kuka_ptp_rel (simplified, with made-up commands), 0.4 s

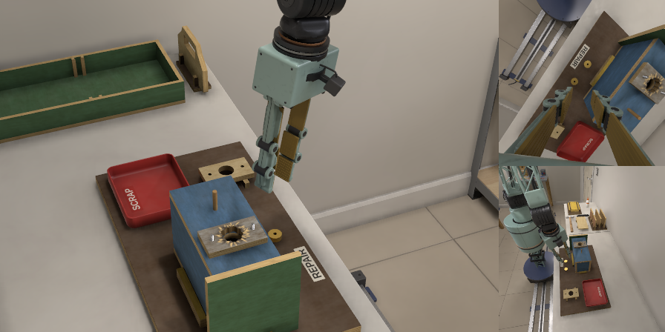R joints 60 30 128 27 22 -23, 378 -493 184, 17 3 -98, 87 47 17, 44. Torso joints 163. Camera 834 547 1094, -29 -73 -62, -93 37 0

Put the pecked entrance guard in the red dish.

PTP_REL {A1 0.24, A2 -3.99, A3 1.22, A4 7.10, A5 2.06, A6 24.28}
GRIP(49.2)
